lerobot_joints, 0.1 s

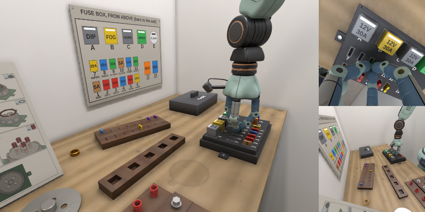R joints 36 13 135 11 25 56, 255 -200 60, 0 -1 -100, -20 -98 0, 2, tips 0 -12 146, 6 5 145, -6 5 145. Torso joints 273. Base. Camera 241 308 282, 44 -84 -31, -89 -45 -4
{"j1.pos": 36.1, "j2.pos": 13.2, "j3.pos": 135.1, "j4.pos": 10.7, "j5.pos": 25.3, "j6.pos": 56.1, "grip.pos": 2, "thumb_x.pos": 0.0, "thumb_y.pos": -11.6, "thumb_z.pos": 146.1, "index_x.pos": 6.0, "index_y.pos": 4.9, "index_z.pos": 144.9, "middle_x.pos": -6.4, "middle_y.pos": 4.9, "middle_z.pos": 144.6, "t1.pos": 273.3, "forward.pos": 0.0, "left.pos": 0.0, "turn_left.pos": 0.0}

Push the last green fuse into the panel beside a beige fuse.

{"j1.pos": 36.2, "j2.pos": 14.2, "j3.pos": 134.8, "j4.pos": 11.2, "j5.pos": 25.1, "j6.pos": 56.0, "grip.pos": 12, "thumb_x.pos": 0.0, "thumb_y.pos": 12.4, "thumb_z.pos": 130.1, "index_x.pos": -20.0, "index_y.pos": -12.1, "index_z.pos": 120.9, "middle_x.pos": 18.6, "middle_y.pos": -12.1, "middle_z.pos": 121.6, "t1.pos": 273.3, "forward.pos": 0.0, "left.pos": 0.0, "turn_left.pos": 0.0}
